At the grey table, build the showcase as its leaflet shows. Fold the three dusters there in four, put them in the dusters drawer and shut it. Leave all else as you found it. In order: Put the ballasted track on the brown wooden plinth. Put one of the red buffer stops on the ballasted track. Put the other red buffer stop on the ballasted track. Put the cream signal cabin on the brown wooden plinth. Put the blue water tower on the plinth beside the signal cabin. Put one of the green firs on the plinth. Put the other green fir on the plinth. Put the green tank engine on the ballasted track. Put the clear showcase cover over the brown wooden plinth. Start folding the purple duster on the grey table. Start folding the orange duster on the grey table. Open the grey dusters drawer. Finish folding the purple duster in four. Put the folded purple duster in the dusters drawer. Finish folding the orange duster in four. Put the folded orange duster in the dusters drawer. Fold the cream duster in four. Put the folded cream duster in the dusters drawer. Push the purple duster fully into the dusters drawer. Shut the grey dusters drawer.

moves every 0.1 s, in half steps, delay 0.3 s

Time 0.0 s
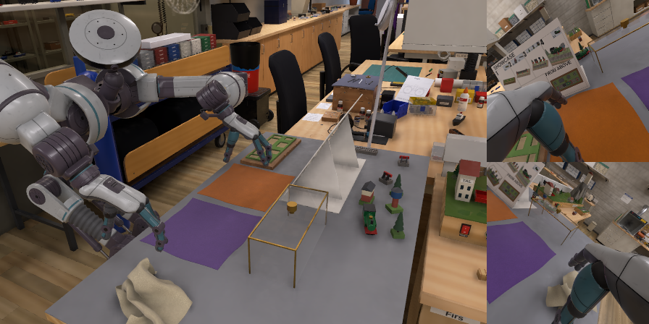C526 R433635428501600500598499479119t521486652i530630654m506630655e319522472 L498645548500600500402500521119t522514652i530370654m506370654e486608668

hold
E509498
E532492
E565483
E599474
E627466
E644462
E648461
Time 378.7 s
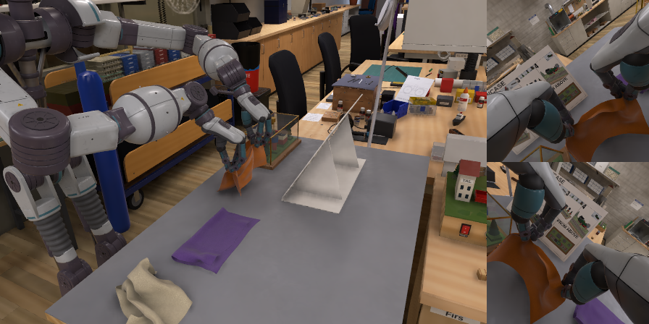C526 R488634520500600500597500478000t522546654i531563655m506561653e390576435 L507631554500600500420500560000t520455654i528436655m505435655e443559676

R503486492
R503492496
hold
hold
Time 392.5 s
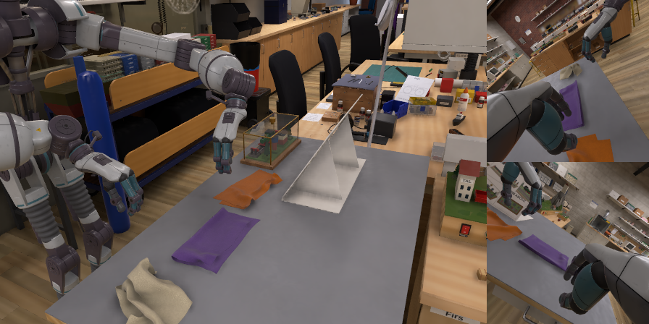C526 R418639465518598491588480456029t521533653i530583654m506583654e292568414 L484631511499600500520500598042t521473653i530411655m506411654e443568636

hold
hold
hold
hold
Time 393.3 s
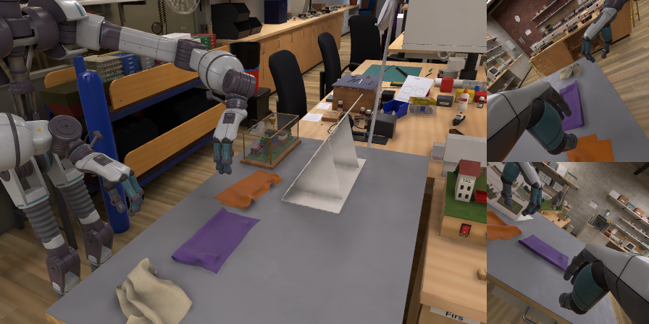C526 R417639466521597490587477457029t521533653i530583654m506583654e292568414 L483631511500600500520500598042t521473653i530411655m506411654e443568636

R450532520488500475500
R446536521485500474500e457534512
R446540521484500472500e462536514
R450540521486500471500e467540518
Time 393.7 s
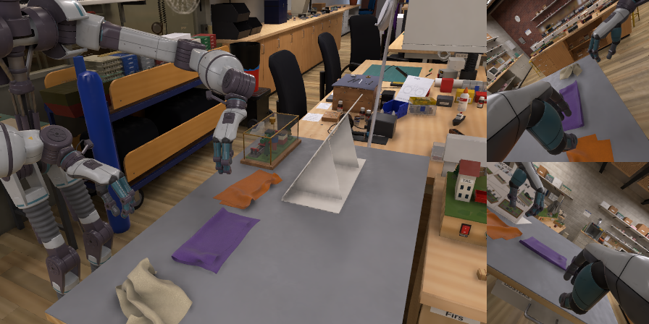C526 R408644469535592483582461459029t521533653i530583654m506583654e284574415 L483631511499600500520500598042t521473653i530411655m506411654e443568636

R461548516486500471500e474546519
R472554511486500471500e486550522
R483566506486500471500e497556526
R494570501486500471500e505558529
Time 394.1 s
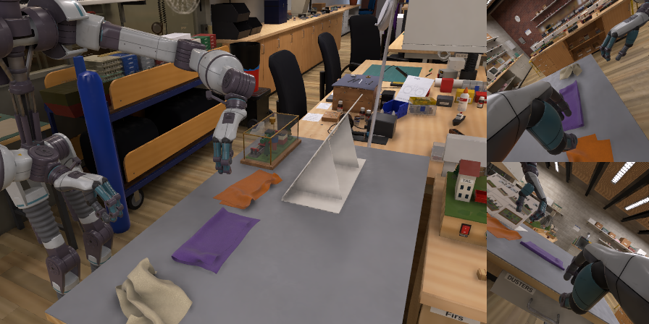C526 R401651472550583475574444463029t521533653i530583654m506583654e276581419 L483630511500600500520500598042t521473653i530411655m506411654e443568636

R497572499486500471500e511560532
R499574498485500474500e515562535
R499570498486500476500e517562536
R501562497489500477500e519556535
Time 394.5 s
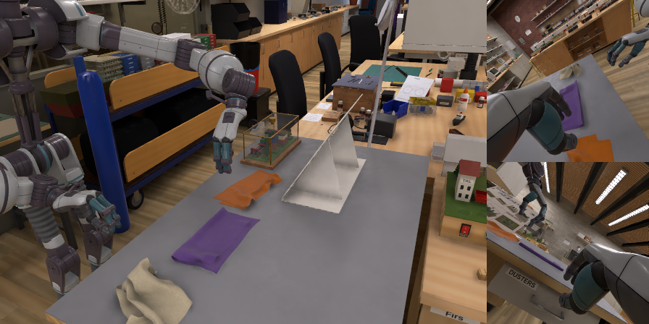C526 R399666472567566467559425470029t521533653i530583654m506583654e277593424 L483631511500600500520500598042t521473653i530411655m506411654e443568636

R499550498491500480500e519546531
R499536498493502486500
R500520500497502493500
R500508500
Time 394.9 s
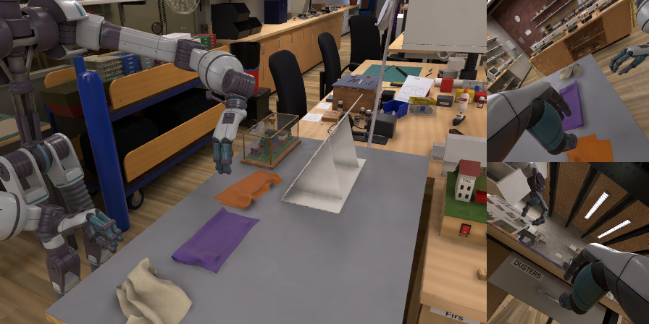C526 R400677471577552462546414477029t521533653i530583654m506583654e280604431 L483630511500600500520500598042t521473653i530411655m506411654e443568636

hold
hold
R502504499500500500500t500501500i500499500
R508508498499500498500t500502500m500498500
R513512496498500496500m500499500
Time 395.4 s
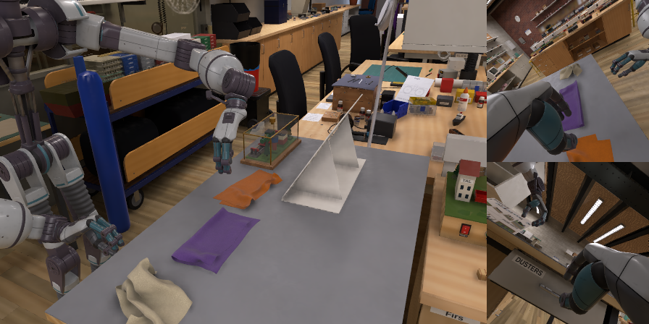C526 R400678471577550461545413477029t521533653i530583654m506583654e281606433 L483631511500600500520500598042t521473653i530411655m506411654e443568636

R518514496498500496500t500506499i500497499m500498499
R519514493496500497500t500501500i500498500m500499500
R521514492t500503500i500498500m500499500
R522514490t500499501i500501501
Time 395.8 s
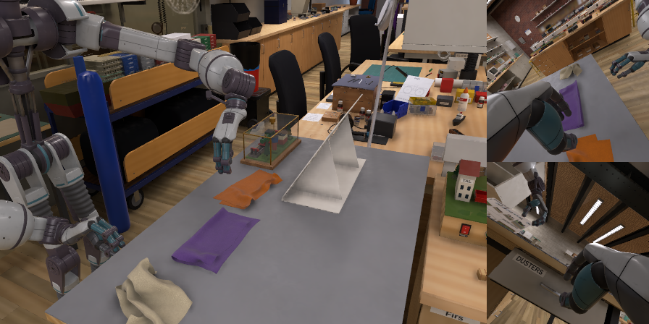C526 R401680471578548461543412478027t522535653i530582654m506582654e283608434 L483631511500600500520500598042t521473653i530411655m506411654e443568636

R523514491t500501500i500500501
R520514491t500499500
R518512491t500499500i500499500
R515510490e516500501
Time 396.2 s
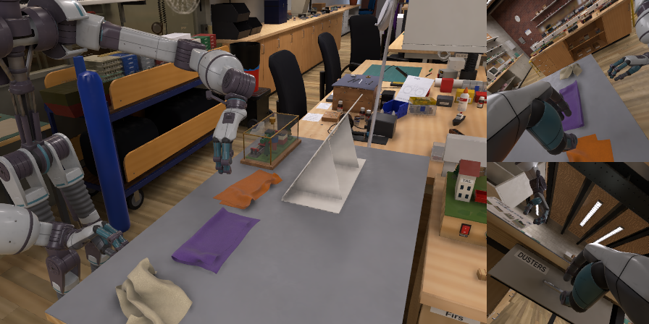C526 R406683469579547460542412479023t522537653i530581655m506581654e286610436 L483631511500600500520500598042t521473653i530411655m506411654e443568636

R511506495
R505502497
hold
R500500500
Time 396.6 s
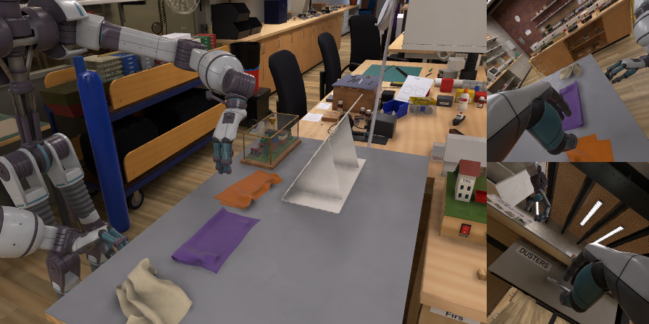C526 R409685467579547460542412479023t521536653i530580655m506581654e289611437 L483631511500600500520500598042t521473653i530411655m506411654e443568636

hold
hold
R502502499
R504502498
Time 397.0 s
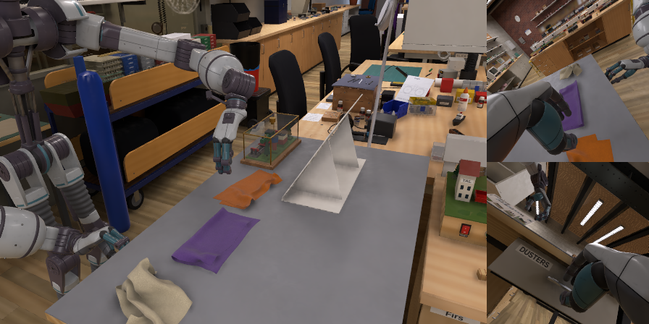C526 R410685467579547460542412479023t521536653i530580655m506581654e289611437 L483631511500600500520500598042t521473653i530411655m506411654e443568636

R505502497
R505502497
R505502497
R504502498
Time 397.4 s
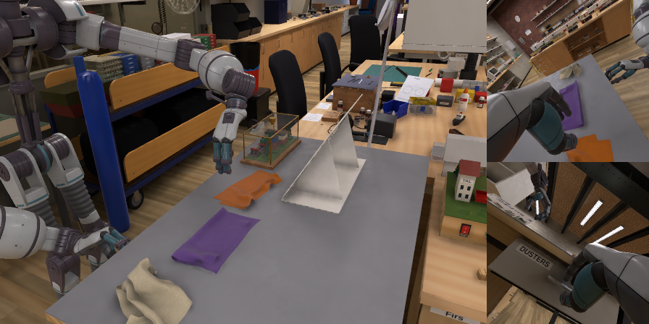C526 R410686467579547460542412479023t521536653i530580655m506581654e289611437 L483631511500600500520500598042t521473653i530411655m506411654e443568636

R504502498
R504504498
R505504497
R505502497
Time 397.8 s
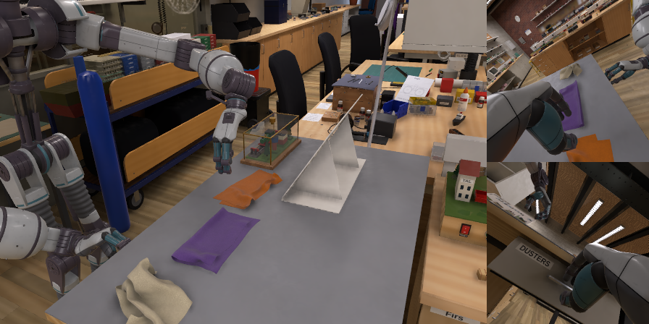C526 R411686466579547460542412479023t521536653i530580655m506581654e290612437 L483631511500600500520500598042t521473653i530411655m506411654e443568636

R505502497
R505502497
hold
R500498500
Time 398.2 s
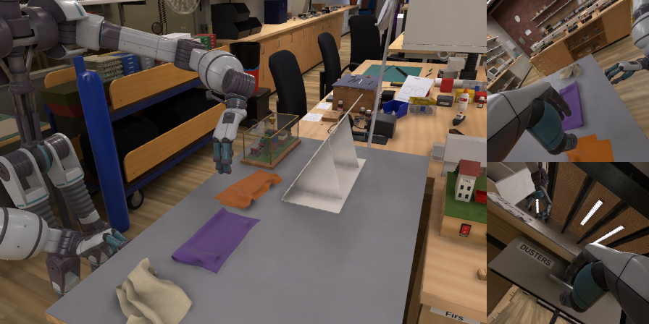C526 R412687466579547460542412479023t521536653i530580655m506580654e291612437 L483631511500600500520500598042t521473653i530411655m506411654e443568636

R498498501m500502501
hold
Rm499502501
hold
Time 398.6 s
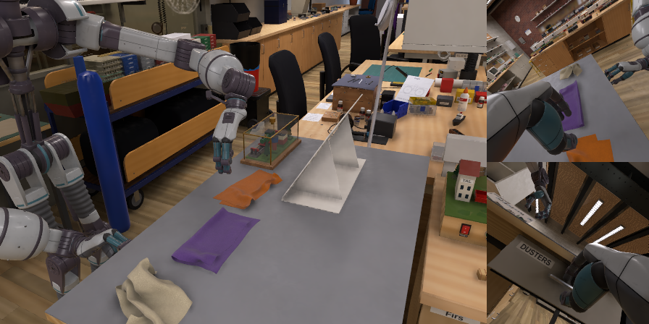C526 R412687466579547460542412479023t521536653i530580655m506580654e291612438 L483631511500600500520500598042t521473653i530411655m506411654e443568636

Rm499502501
Rt500503500i500496500m500497500
Rt500505500i500494500m500495500
Rt500505500i500494500m501494500
Rt500505500i500493500m500494500
Rt500504500i500494500m500494500
Rt500504500i500493500m500494500
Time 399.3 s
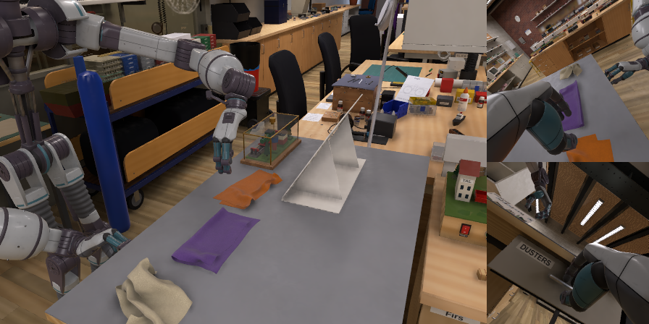C526 R412687466579547460542412479014t522540653i530575655m506575655e290612437 L483631511500600500520500598042t521473653i530411655m506411654e443568636

Rt500505500i500498500m500494500
Rt500505500i500499499m500500499
Rt500504498i500493497m500497498
Rt501514495i500486495m501493496
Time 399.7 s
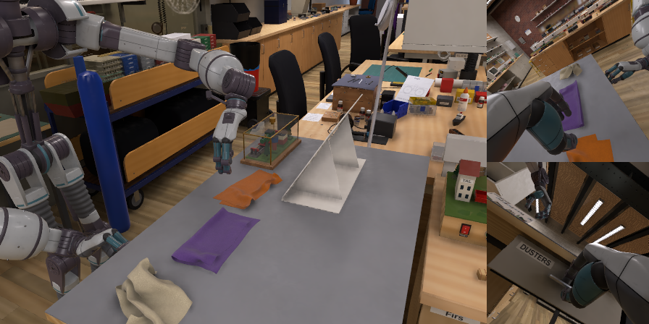C526 R412687466579547460542412479005t522544653i530570656m506570655e290612437 L483631511500600500520500598042t521473653i530411655m506411654e443568636

R500500500t502523490i499479492m501489495
Rt503526489i499479491m501489495
Ri499480492
hold
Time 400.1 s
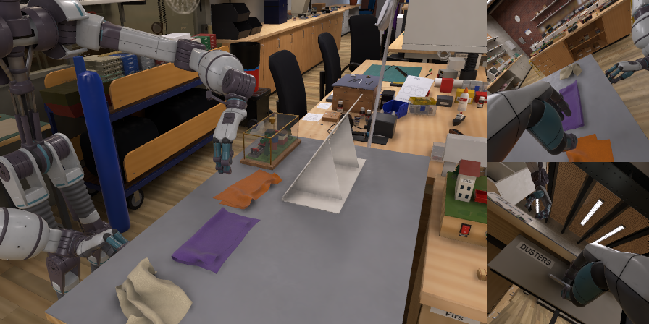C526 R413687465579547460542412479001t522547653i530568655m506569654e291612437 L483631511500600500520500598042t521473653i530411655m506411654e443568636

hold
Rt502524490
hold
R494498505
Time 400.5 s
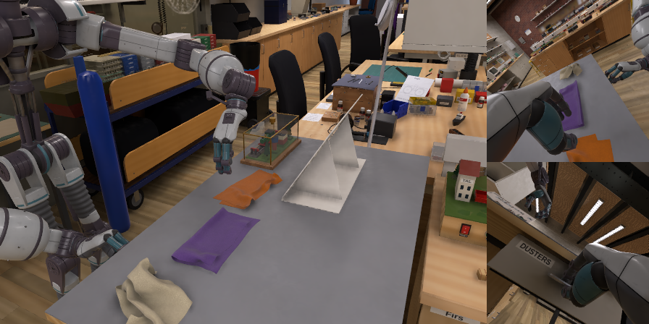C526 R413687465579547460542412479000t523548652i534567655m506568654e291612438 L483631511499600500520500598042t521473653i530411655m506411654e443568636

R492498506
R488498508
R485498510
R481498511
R477498513
R474498515
R470498516
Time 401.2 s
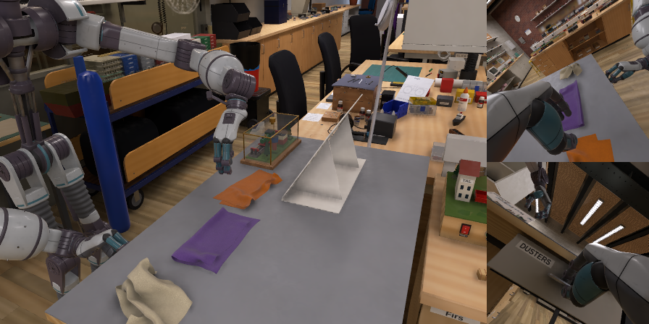C526 R411687466579547460542412479000t523548652i534567655m506568654e290612438 L483631511499600500520500598042t521473653i530411655m506411654e443568636

R467498518
R464498522
R459498522
R458498522
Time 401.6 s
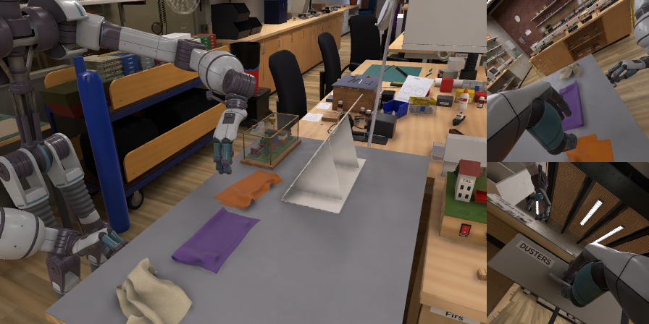C526 R407687468579547460542412479000t523548652i534567655m506568654e287612437 L483631511499600500520500598042t521473653i530411655m506411654e443568636

R458498522
R458498522
R458498522
R458498522
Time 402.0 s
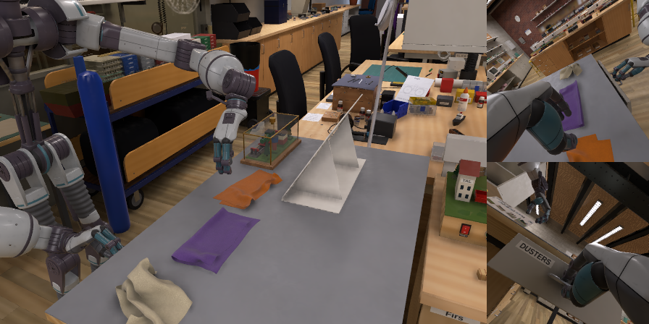C526 R399687472579547460542412479000t523548652i534567655m506568654e283613438 L483631511499600500520500598042t521473653i530411655m506411654e443568636

R458498522
R458498522
R458498522
R458498522
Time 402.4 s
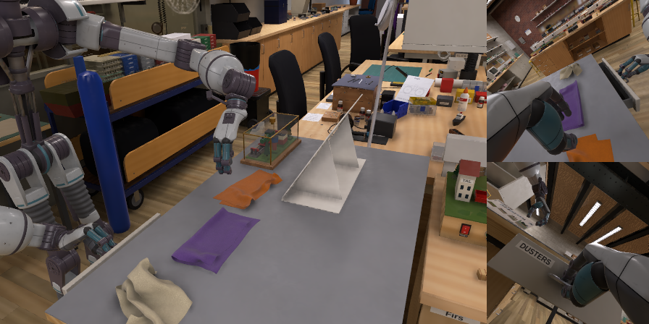C526 R392687476579547460542412479000t523548652i534567655m506568654e279613438 L483631511499600500520500598042t521473653i530411655m506411654e443568636

R458498522
R458496522
R458496522
R458498522
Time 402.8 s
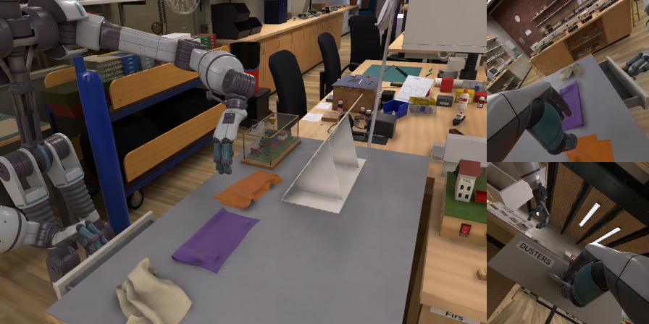C526 R385687479579547460542412479000t523548652i534567655m506568654e275613438 L483631511499600500520500598042t521473653i530411655m506411654e443568636

R458498522
R457498521
R455498522
R458496522
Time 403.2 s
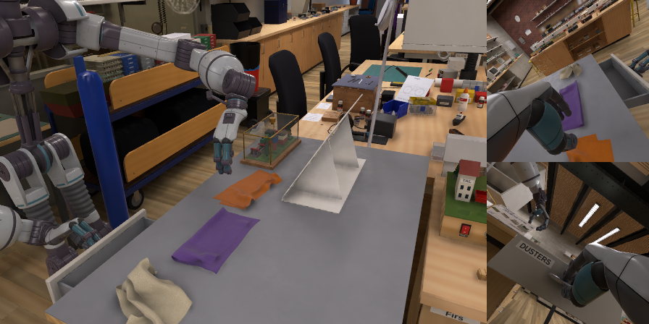C526 R378687483579547460542412479000t523548652i534567655m506568654e271613439 L483631511500600500520500598042t521473653i530411655m506411654e443568636

R461496521
R468498516
R473498513
R478496510
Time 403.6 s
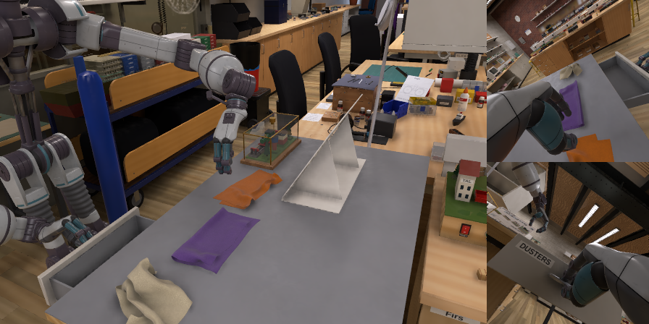C526 R372687486579547460543412479000t523548652i534567655m506568654e268614440 L483631511499600500520500598042t521473653i530411655m506411654e443568636

R484496508
hold
hold
R491498504
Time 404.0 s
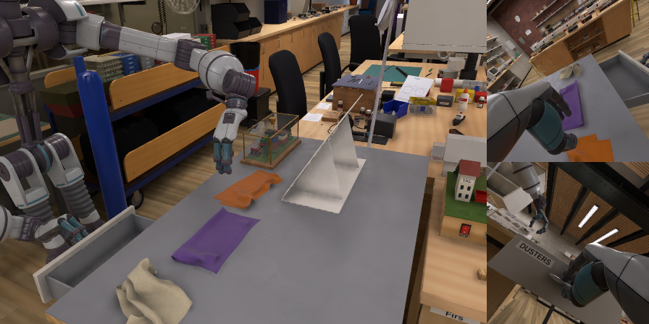C526 R369687488579547460542412479000t523548652i534567655m506567654e266614440 L483631511499600500520500598042t521473653i530411655m506411654e443568636

R487498506
R484496508
R482496509
R482498509
R482498509
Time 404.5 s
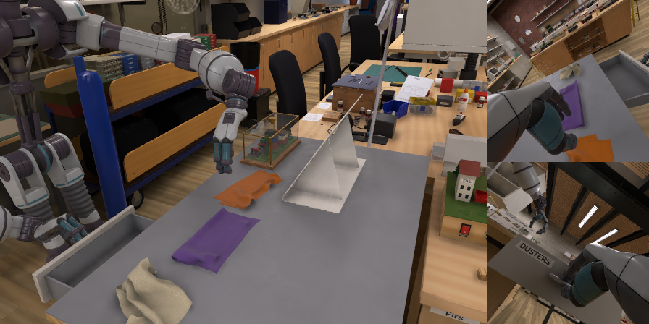C526 R368687488579547460542412479000t523548652i534567655m506567654e266614441 L483631511499600500520500598042t521473653i530411655m506411654e443568636

R480496509
R480496509
R482496509
R482496509
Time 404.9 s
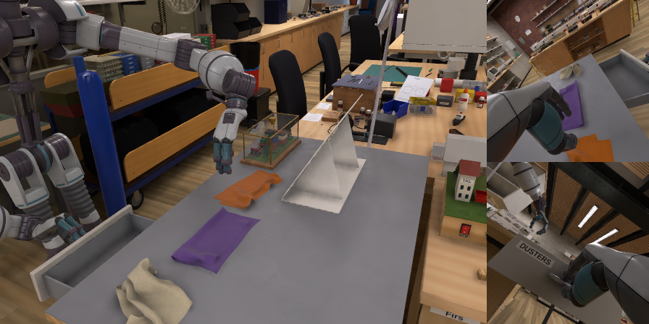C526 R365687489579547460543412479000t523548652i534567655m506567654e265614441 L483631511499600500520500598042t521473653i530411655m506411654e443568636

R482498509
R482498509
R482496509
R480496509
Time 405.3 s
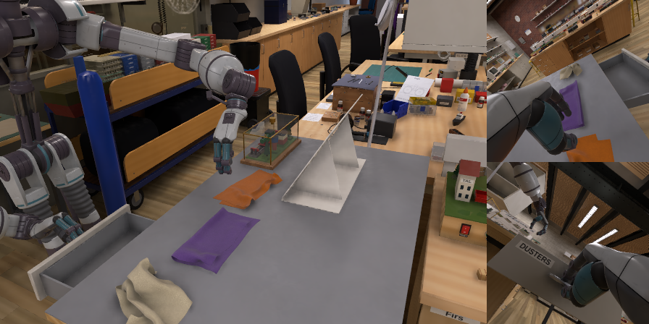C526 R363687490579547460542412479000t523548652i534567655m506567654e263614441 L483631511499600500520500598042t521473653i530411655m506411654e443568636

R480496509
R482496509
R482496509
R482496509
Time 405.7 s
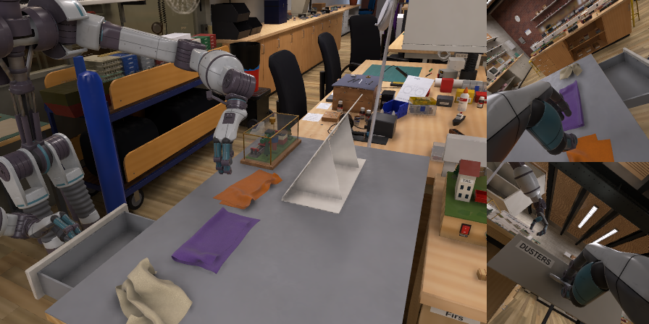C526 R361687491579547460542412479000t523548652i534567655m506567654e262614442 L483631511499600500520500598042t521473653i530411655m506411654e443568636

R482496509
R482496509
R480496509e499498498
R480496509
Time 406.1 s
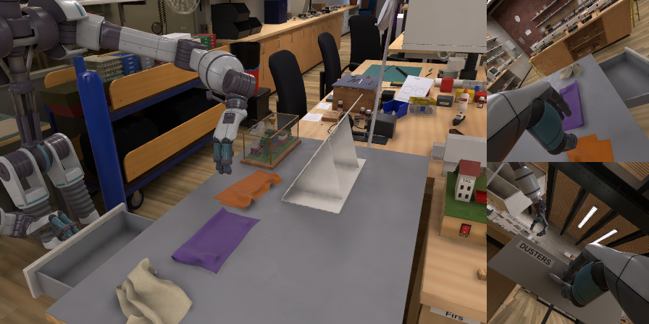C526 R359687492579547460542412479000t523548652i534567655m506567654e261614442 L483631511499600500520500598042t521473653i530411655m506411654e443568636

R480496509
R482496509
R482496509
R482496509
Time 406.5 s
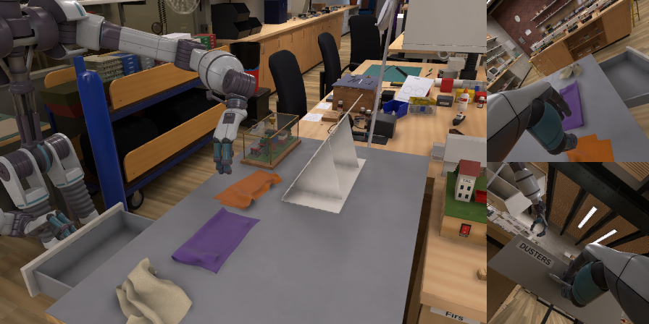C526 R357687494579547460542412479000t523547652i534567655m506567654e261614442 L483631511499600500520500598042t521473653i530411655m506411654e443568636

R480496509
R480496509
R480496509
R482496509
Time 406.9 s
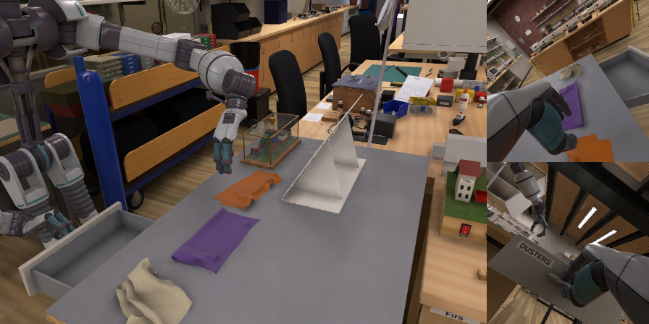C526 R355687495579547460542412479000t523548652i534567655m506567654e260615442 L483631511499600500520500598042t521473653i530411655m506411654e443568636

R478496510
R498498501
hold
hold
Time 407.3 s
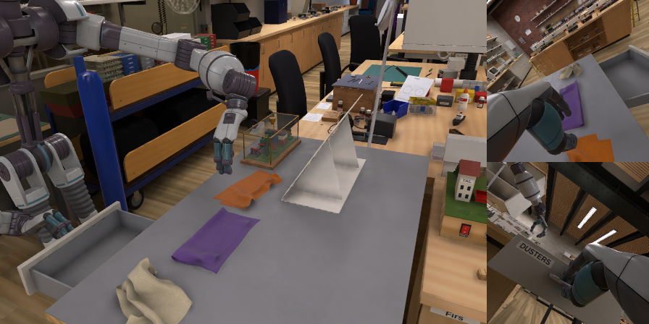C526 R354687495579547460542412479000t523548652i534568655m506568655e260615443 L483631511499600500520500598042t521473653i530411655m506411654e443568636

Rm500493496
hold
hold
R493494503t501514495i497490496m501496498
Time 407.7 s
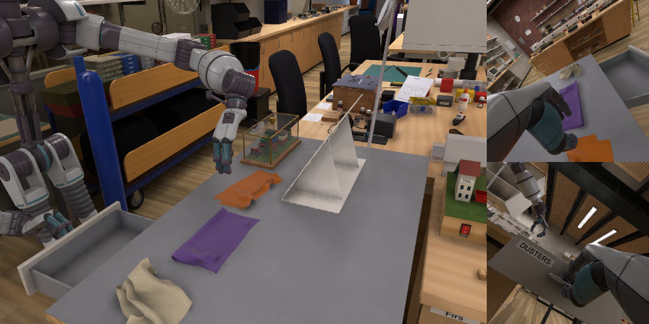C526 R354688495579547460542412479000t523548652i533566655m506566654e260615443 L483631511500600500520500598042t521473653i530411655m506411654e443568636

Rt500501500i500499500m501500500
R491494504t500499500i500501500 L498498501
R491494504m500501500
R493494503t500501499i500500499
R493496503t500501499i500500499m500500499
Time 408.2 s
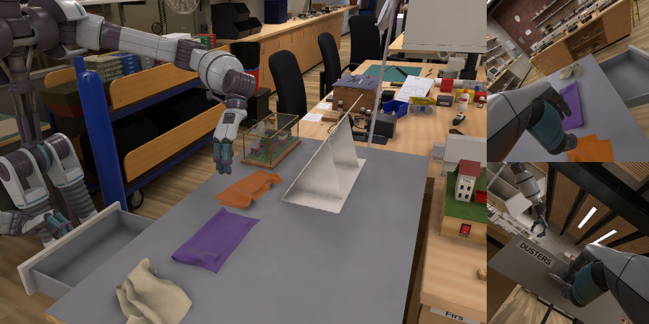C526 R354687495579547460543412479000t523546653i533567655m506568654e260615442 L483631511500600500520500598042t521473653i530411655m506411654e443568636

R495496503t500498499i501503499m500503499
Rt500492500i500511500m499509499
R497496504t499488500i498514499m499511499
Rt499491501i497509500m500508500
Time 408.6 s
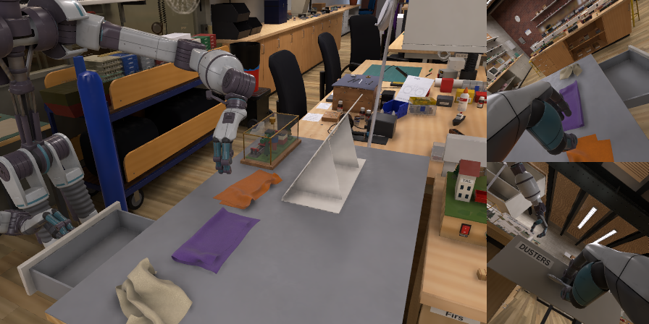C526 R353687495579547460543412480007t522544652i534571655m506571655e259614442 L483631511500600500520500598042t521473653i530411655m506411654e443568636

R498500501t499497501i496502500
Rt500502500i498498500
R500500500m500499501
hold
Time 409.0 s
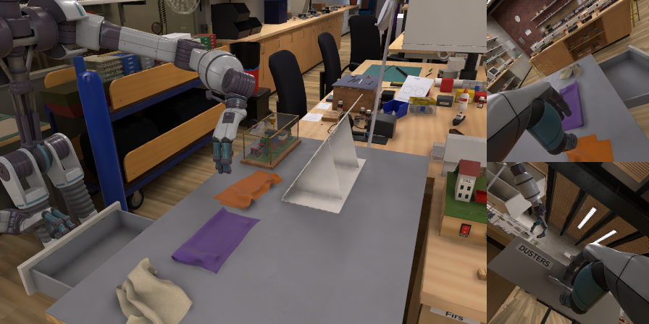C526 R353686496579547460542412479028t521533653i532583655m506581654e259614442 L483631511500600500520500598042t521473653i530411655m506411654e443568636

R498498501502500499500t500499500i500501500m500501500 Lt500499500m500501500
R486492507 L501502497500496500500
R475482512t500497501i499502500m500503500 L502502495500492500500
R468466511502498504500i499502500 L502502490500486500500
R467448505503498507500t500498500m500502500 L503502488500482500500
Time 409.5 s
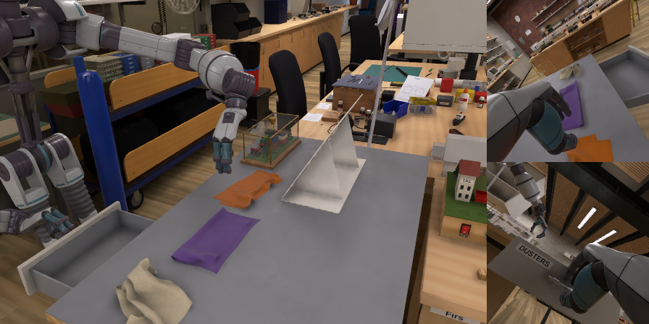C526 R352686496579547460542412479025t522535653i530581655m506581654e258614442 L483631511500600500520500598041t521473653i530411655m506411654e443568636

R474428492506496513500t500498500i500502500m500502500e474434455 L504504485500478500500
R487418482509494518500t500499500i500501500m500501500 L504508485500478500500t500501500
R504418467510490522500t500498500i500502500m500502500 L504506485499476498500
R517428456509486523500t500499500m500501500 L506506484499476498500
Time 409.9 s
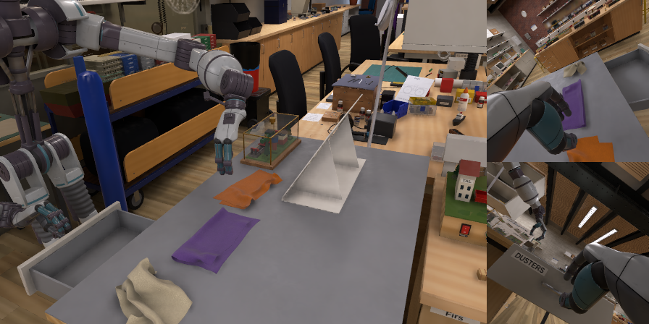C526 R346678498577551462546414478030t521533653i529583655m506583655e253606437 L484631509499600500509500600040t521472653i530411655m506412654e443568636

R534438446506482522500t500498500i500502500m500502500 L504504485500476500500
R546448438506480522500t500499500 L504506485500478500500
R554456432506478522500t500499500 L504508485500478500500
R557458429506478522500t500499500i500501500m500501500 L507506486499476498500m500499500
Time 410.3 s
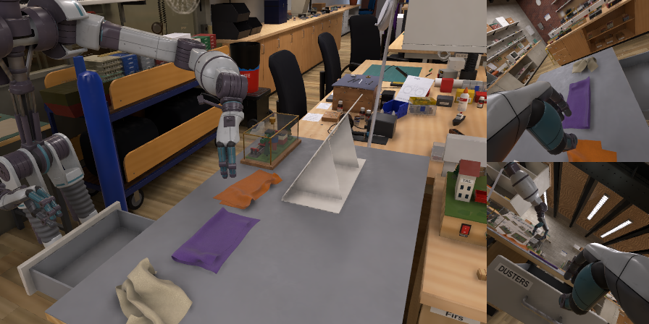C526 R347662491571565471560424477034t521531653i529585655m506585655e248584425 L485632506500600500492500600041t521473653i530411655m506412654e443567636

R557458429504478522500 L507504486499476498500e504492494
R558458430504478522500t500499500m500501500 L504504485499476498500
R558458430505478524500t500499500i500501500m500501500 L504506485500478500500
R559458430507478523500t500499500 L504506485500478500500
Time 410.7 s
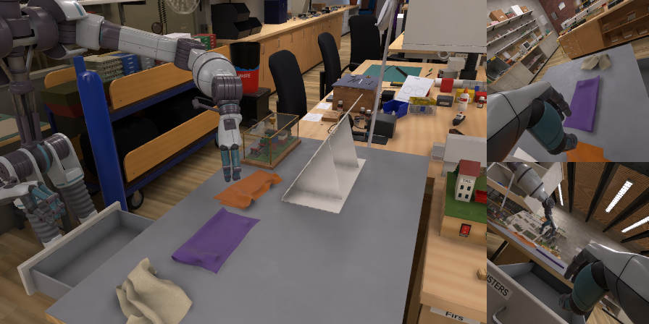C526 R359653476561578485576437485037t521530653i530587655m506587655e243560419 L486633502500600500474500596041t521473653i530411655m506411654e444567635

R561460429507478523500t500499500m500501500 L506510484500476500500
R558462432504478522500 L504514485501476497500
R548470444501480517500 L503514488501480497500
R539478457499484512500 L502512490500486500500
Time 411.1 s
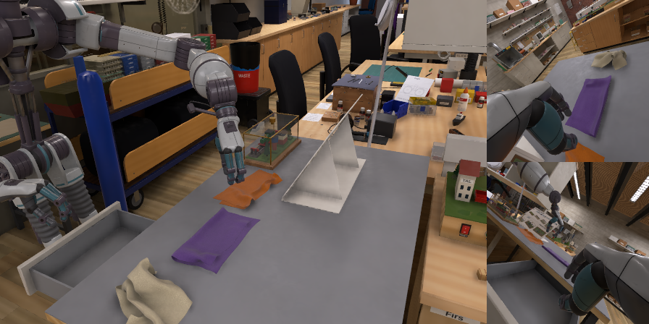C526 R370645463548587497587452496038t521529653i530588655m506588655e239545418 L486635499499600500458500591041t521473653i530411655m506411654e444567632

R534484464498486510500 L501512493500488500500
R532484469497486508500t500499500i500501500 L502512495500488500500
R528488475498488505500 L502508495499490498500
R522494481498490505500 L502508495499492498500
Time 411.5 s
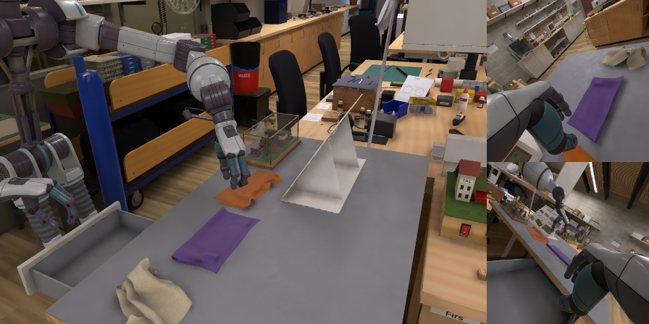C526 R378640454540592502592460506039t521528653i530588655m506588655e240543417 L487637497499600500449500586041t521473653i530411655m506411654e443569629

R520494482498492505500 L500508496500494500500
R520492482498492505500 L500506496500494500500
R520494482498492505500 L500506496500492500500
R520494482498490505500e523492491 L502508495500492500500
